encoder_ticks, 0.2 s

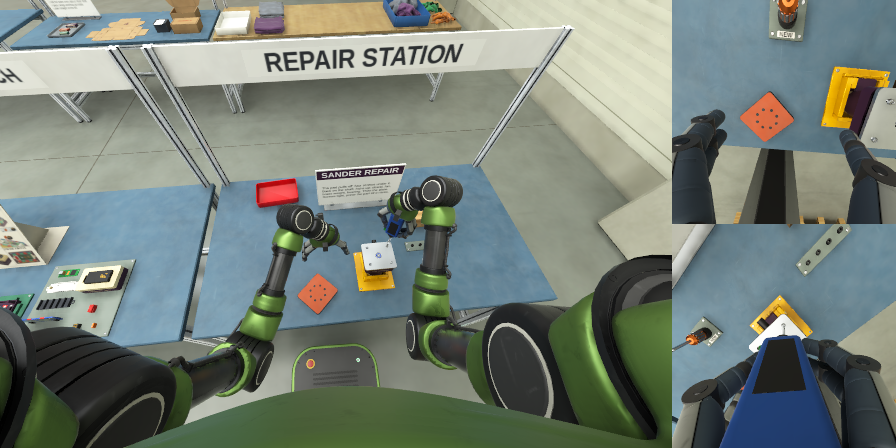R joints 9 6 121 36 -104 134, 485 -222 278, -2 0 -100, -59 -81 1, 35, tips 0 -27 144, 12 25 145, -12 25 146. L joints -22 4 111 36 -95 124, 443 6 210, 0 0 -100, 3 -100 0, 126, tips 0 72 146, 12 -71 147, -12 -71 147. Torso joints 813. Base. Head -4 58. Camera 100 -5 945, 53 -4 -85, -7 -100 0
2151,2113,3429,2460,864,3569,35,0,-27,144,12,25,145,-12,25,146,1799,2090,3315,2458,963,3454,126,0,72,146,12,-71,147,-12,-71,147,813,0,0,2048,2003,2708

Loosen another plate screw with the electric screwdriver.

2152,2109,3425,2459,870,3565,20,0,14,121,12,-8,131,-12,-8,131,1799,2091,3313,2458,963,3454,125,0,72,146,12,-71,147,-12,-71,147,813,0,0,2048,2003,2709
